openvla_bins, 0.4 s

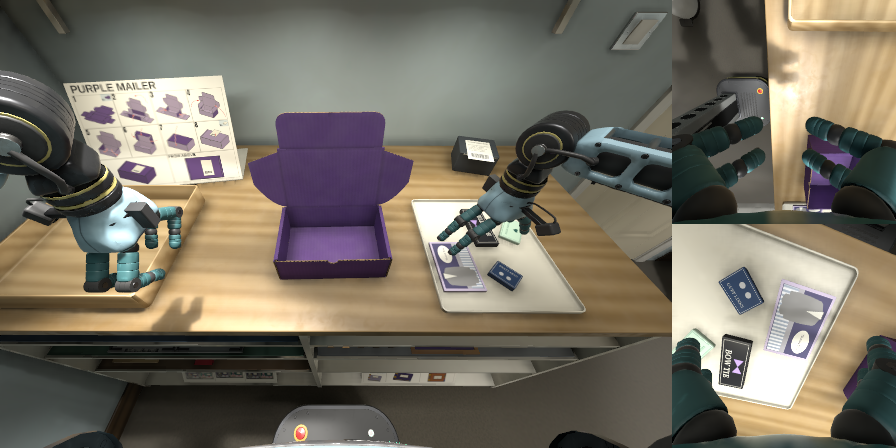R 308 26 511, 0 66 75, -95 22 -20, 112, tips 19 -88 118, 19 87 118, -19 88 118, -19 -87 118. L -269 61 370, 1 66 75, 0 -75 66, 36, tips 19 26 111, 19 -26 111, -19 -26 111, -19 26 111. Base. Head 0 49. Camera 510, 0 -66 -75

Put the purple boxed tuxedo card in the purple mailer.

122 140 136 129 50 39 255 128 130 129 128 125 130 128 125 129 128 131 130 128 128 128 128 128 128 83 128 128 128 128 128 128 128 128 128 128 128 128 128 128 128 128 128
